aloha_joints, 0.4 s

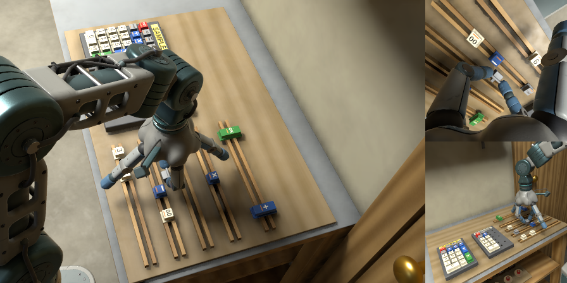R joints 20 -62 6 120 0 54 -62, 451 154 58, 0 0 -100, -24 97 0, 21, tips 0 -21 157, 118 0 143, 0 19 157, -114 0 146. Torso joints 529. Camera 406 -337 865, 14 56 -82, 99 -10 10
[0.358, -1.090, 0.105, 2.090, -0.001, 0.944, -1.079, 0.13, 0.000, -0.021, 0.157, 0.118, 0.000, 0.143, 0.000, 0.019, 0.157, -0.114, 0.000, 0.146, 0.529]

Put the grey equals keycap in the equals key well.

[0.356, -1.083, 0.146, 2.099, -0.001, 0.893, -1.082, 0.04, 0.000, -0.019, 0.157, 0.118, 0.000, 0.144, 0.000, 0.014, 0.156, -0.114, 0.000, 0.146, 0.529]
